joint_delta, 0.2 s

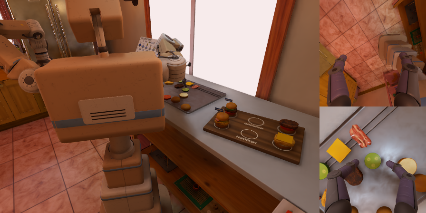R joints 105 -4 126 51 52 47 43, 508 -457 60, -8 -34 -94, -97 23 0, 67, tips 0 -42 146, 0 41 147. L joints -22 136 38 115 -74 39 -124, 330 371 209, 0 0 -100, 0 -100 0, 126, tips 0 75 146, 0 -74 147. Torso joints 481. Base. Camera -713 -129 572, 87 -9 -49, -13 -99 -5

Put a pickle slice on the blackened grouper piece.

R475501501495487483501501t500499500i500501500 B500500500
